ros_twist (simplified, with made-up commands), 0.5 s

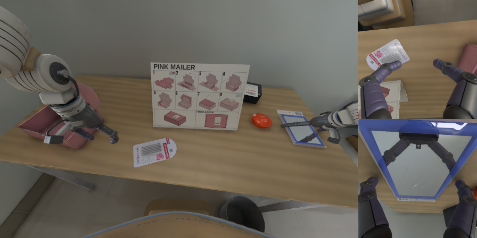R 468 -609 13, 42 -6 -91, 14 99 0, 126, tips 0 -85 140, 0 84 140. L 316 253 151, 0 0 -100, 17 99 0, 60, tips 0 38 138, 0 -38 139. Base. Head 0 49. Camera 105 -2 503, 65 0 -76, 0 -100 0

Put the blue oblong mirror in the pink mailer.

right_twist: {linear: {x: 0.002, y: 0.002, z: 0.002}, angular: {x: 0.00, y: 0.00, z: 0.00}}
right_gripper: {position: 0.126}
right_thumb: {thumb_x: 0.000, thumb_y: 0.014, thumb_z: 0.008}
right_index: {index_x: 0.000, index_y: -0.010, index_z: 0.005}
left_twist: {linear: {x: 0.000, y: 0.000, z: 0.000}, angular: {x: 0.00, y: 0.00, z: 0.00}}
left_gripper: {position: 0.060}
left_thumb: {thumb_x: 0.000, thumb_y: 0.000, thumb_z: 0.000}
left_index: {index_x: 0.000, index_y: 0.000, index_z: 0.000}
cmd_vel: {linear: {x: 0.000, y: 0.000}, angular: {z: 0.000}}
head: {pan: 0.00, tilt: 0.00}
